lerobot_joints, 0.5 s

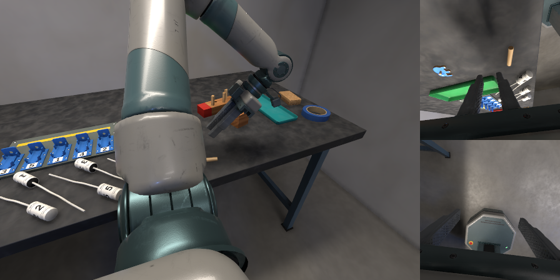R joints 106 6 -79 92 -73 101 -90, 516 79 987, 0 0 -100, 0 -100 0, 128. L joints -6 132 -19 118 123 -93 3, 244 569 932, -65 13 -75, -16 -99 -2, 29. Torso joints 532. Camera 81 85 1272, 24 76 -60, 95 -31 0
{"right_j1.pos": 106.1, "right_j2.pos": 5.8, "right_j3.pos": -79.1, "right_j4.pos": 92.5, "right_j5.pos": -73.2, "right_j6.pos": 101.4, "right_j7.pos": -90.1, "right_grip.pos": 100, "left_j1.pos": -6.4, "left_j2.pos": 132.1, "left_j3.pos": -18.6, "left_j4.pos": 118.1, "left_j5.pos": 123.2, "left_j6.pos": -93.5, "left_j7.pos": 2.7, "left_grip.pos": 23, "t1.pos": 532.2}

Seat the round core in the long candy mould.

{"right_j1.pos": 106.1, "right_j2.pos": 5.8, "right_j3.pos": -79.1, "right_j4.pos": 92.5, "right_j5.pos": -73.2, "right_j6.pos": 101.4, "right_j7.pos": -90.0, "right_grip.pos": 100, "left_j1.pos": -30.0, "left_j2.pos": 134.6, "left_j3.pos": -8.3, "left_j4.pos": 121.3, "left_j5.pos": 128.5, "left_j6.pos": -95.0, "left_j7.pos": 11.3, "left_grip.pos": 23, "t1.pos": 532.1}
